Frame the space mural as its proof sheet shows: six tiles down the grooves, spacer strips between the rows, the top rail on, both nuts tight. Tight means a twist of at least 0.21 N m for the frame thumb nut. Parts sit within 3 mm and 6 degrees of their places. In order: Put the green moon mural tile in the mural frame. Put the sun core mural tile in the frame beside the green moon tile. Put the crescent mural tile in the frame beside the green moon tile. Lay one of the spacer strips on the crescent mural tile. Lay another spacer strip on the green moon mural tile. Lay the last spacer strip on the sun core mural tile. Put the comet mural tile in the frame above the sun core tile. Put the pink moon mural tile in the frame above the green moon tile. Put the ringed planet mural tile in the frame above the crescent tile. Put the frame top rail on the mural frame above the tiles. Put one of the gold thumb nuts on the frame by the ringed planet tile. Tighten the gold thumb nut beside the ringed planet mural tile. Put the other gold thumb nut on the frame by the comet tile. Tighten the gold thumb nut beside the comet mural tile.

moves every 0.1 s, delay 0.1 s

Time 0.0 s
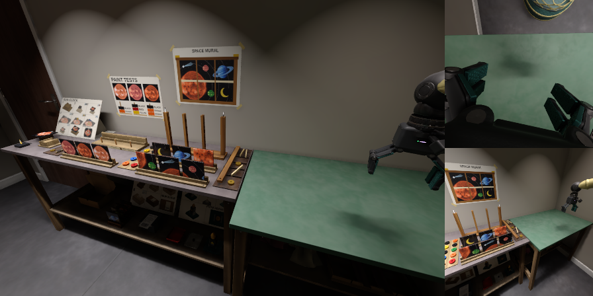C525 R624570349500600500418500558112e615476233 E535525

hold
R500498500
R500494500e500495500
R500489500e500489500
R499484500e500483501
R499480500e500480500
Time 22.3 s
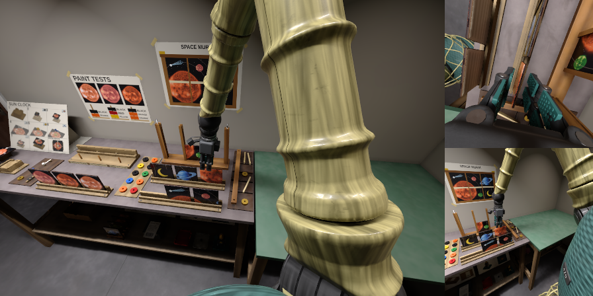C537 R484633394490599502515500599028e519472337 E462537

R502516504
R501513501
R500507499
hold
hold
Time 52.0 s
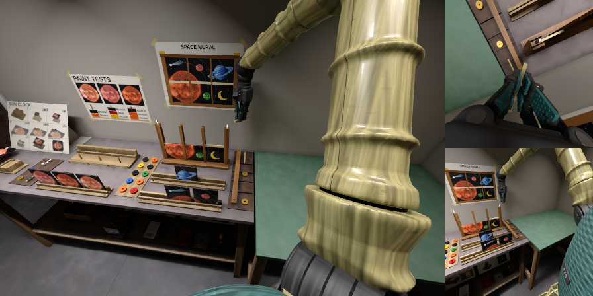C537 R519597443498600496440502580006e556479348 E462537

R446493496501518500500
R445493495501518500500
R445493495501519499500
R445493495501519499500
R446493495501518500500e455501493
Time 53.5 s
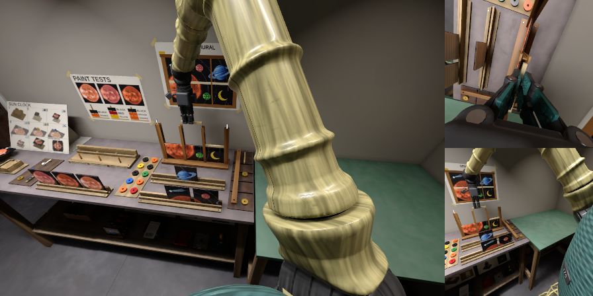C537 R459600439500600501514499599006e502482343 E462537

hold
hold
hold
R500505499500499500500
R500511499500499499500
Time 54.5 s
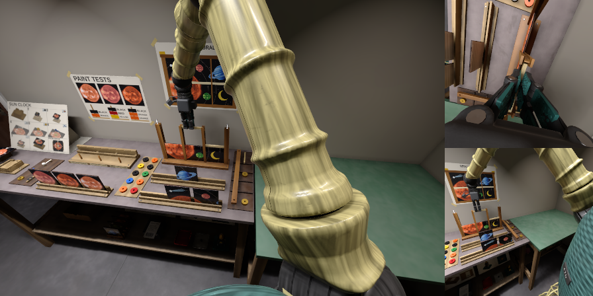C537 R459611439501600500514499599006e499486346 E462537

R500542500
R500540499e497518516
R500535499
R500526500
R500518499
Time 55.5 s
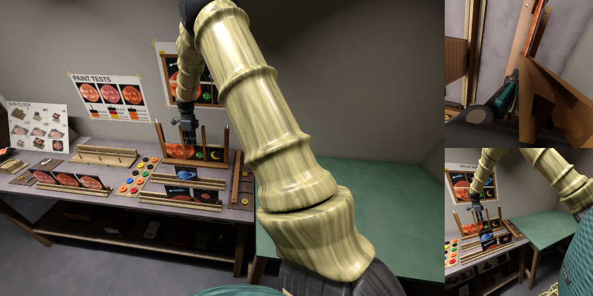C537 R460633438501600500514499599011e495496354 E462537

hold
hold
R500498499
R499486495
R498475487
R495479470
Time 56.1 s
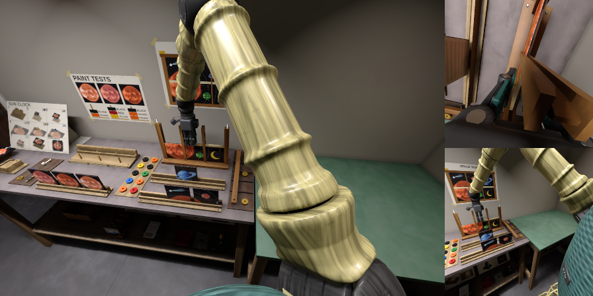C537 R460631437501600500514500599021e496494352 E462537

R495490456500499500500
R503497456500496500500e507477478
R516498464499492500500
R533499476498488501500
R545500487498484501500
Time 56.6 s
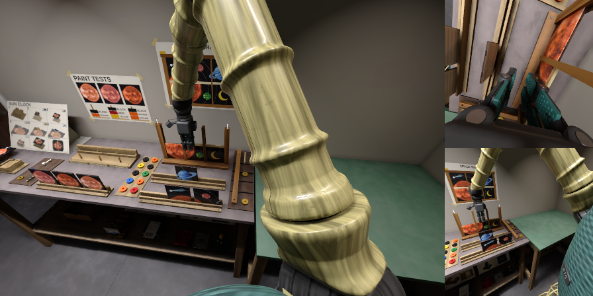C537 R463625417500600501506499600021e503480341 E462537

R551500491499482501500
R551500492499482501500
R550500491499482501500e554493506
R550500491498482501500
R551500492498482501500
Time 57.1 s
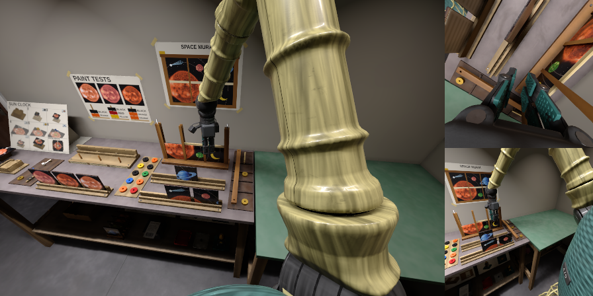C537 R488625412498600499476500597021e525475343 E462537

R551500492499482500500
R550499491499481500500
R549499492499482500500e552501497
R546502498499482500500
R541506506499482501500
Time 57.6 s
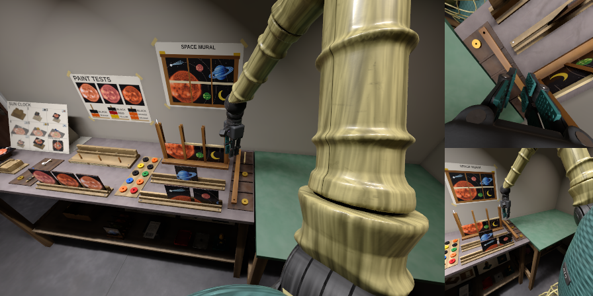C537 R518625408497600496441501581021e560475343 E462537

R530511518499482501500
R521515528499482500500
R513519537500482500500e519531529
R508522543500482500500e516537533
R507523546500482501500
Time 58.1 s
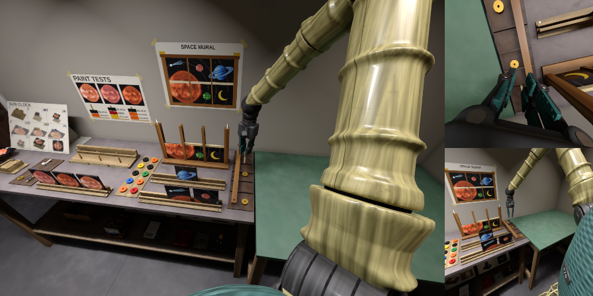C537 R531631419497600493419501558021e574486351 E462537

R506524545500482501500
R505526538500483501500
R503529529500483501500
R502530517501485501500e504531520
R500529508501488501500e504525515
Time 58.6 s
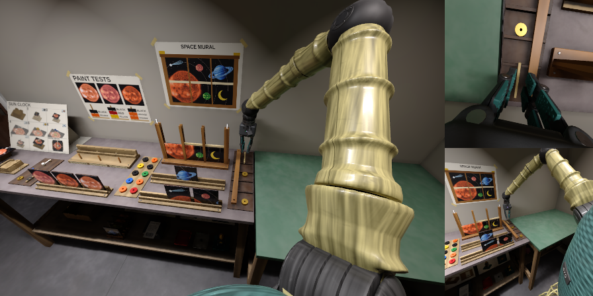C537 R534646441498599490404500528021e579507368 E462537

R499517503501493500500
hold
hold
hold
hold
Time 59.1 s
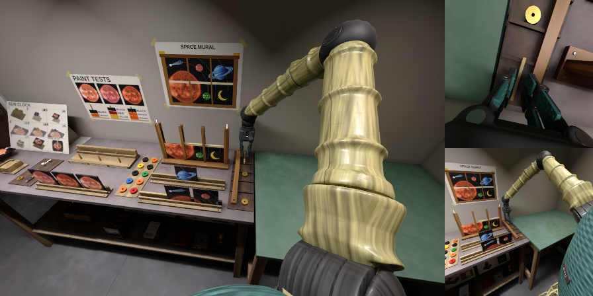C537 R534654443498600490401500516021e579514372 E462537

hold
hold
R499500499
hold
hold
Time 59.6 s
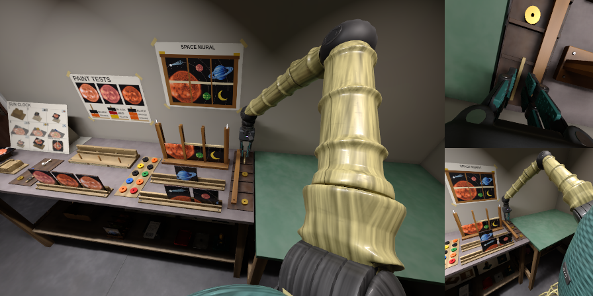C537 R534654443498600490401500516021e579514372 E462537

hold
R500508498500500500492
R501516497
R500517497501500500500
R500514498
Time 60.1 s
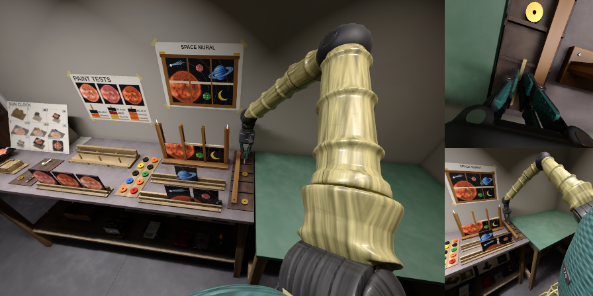C537 R534660442498600491401500516013e578517374 E462537

hold
R499501499
R499499499500500500487
hold
hold
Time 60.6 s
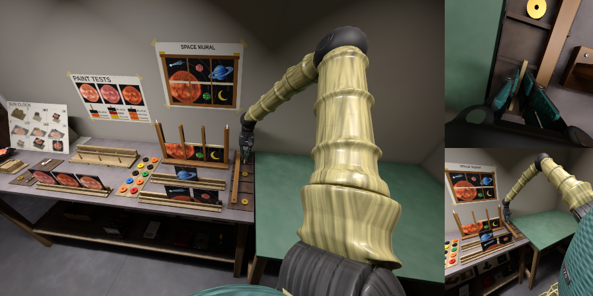C537 R534662442498600491401500516006e577517374 E462537

hold
R500497500
R500483501500502500500
R500467502500504500500e505483488
R500455503500510499500e503476484
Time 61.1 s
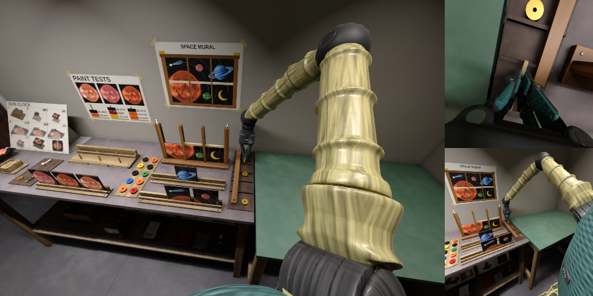C537 R534654443498600491402499519006e578513371 E462537

R500451503500516498500e498472482
R500450504501519498500e495470481
R500451505501519499500
R501451504500519499500
R500450504500519499500
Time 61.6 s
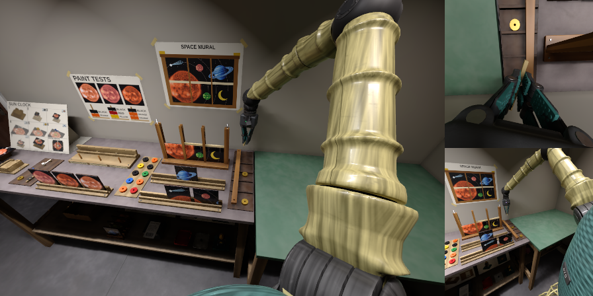C537 R535628445497600494414501551006e576497361 E462537

R499450504501519499500e491474481
R498452504501518498500e490477482
R491458503500518499500
R481465502500517499500
R466475500500516499500
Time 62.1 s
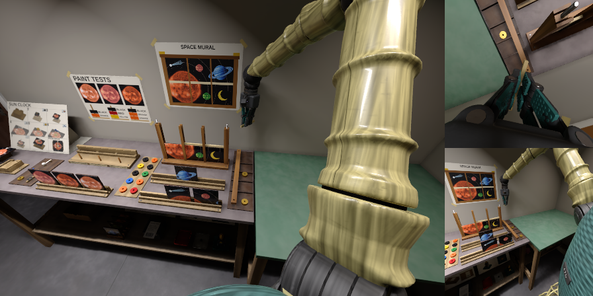C537 R532605447497600496434501575006e571487353 E462537

R453483498501515499500
R448490497501513499500e458492499
R446493497501512499500e460495500
R445495497500512500500
R444494497501512500500
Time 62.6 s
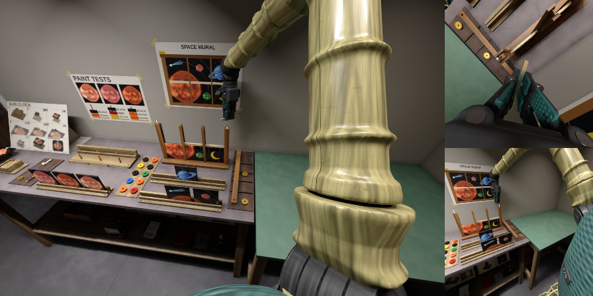C537 R506598446498600498457502590006e549481351 E462537

R445494497501513500500
R445494496501513500500
R446494496501512500500e459503496
R446494497501512500500e460505496
R445495497501513500500e458506496
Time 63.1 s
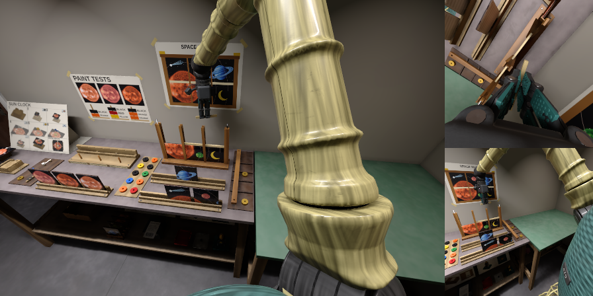C537 R473595445499600499482501598006e520481348 E462537

R445494497501513500500
R446494496501512500500
R446495497501512500500
R446499497500514499500
R449504497500514499500
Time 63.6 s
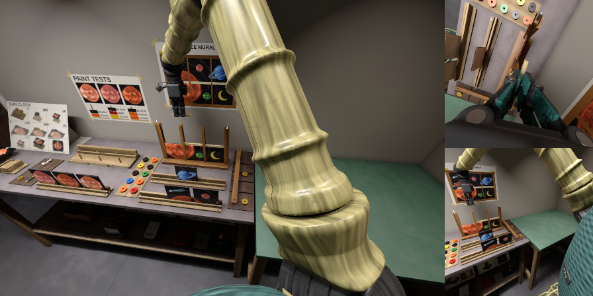C537 R443593443500600500507500600006e495487345 E462537

R463515498501508500500
R479522499e487513505
R493516500
hold
hold
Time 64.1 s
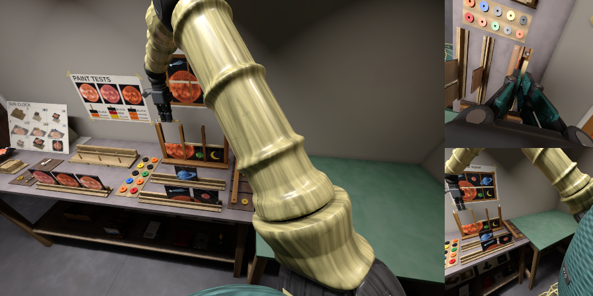C537 R432600442500600501514499599006e487493346 E462537

hold
hold
hold
R501500500500501500500
hold
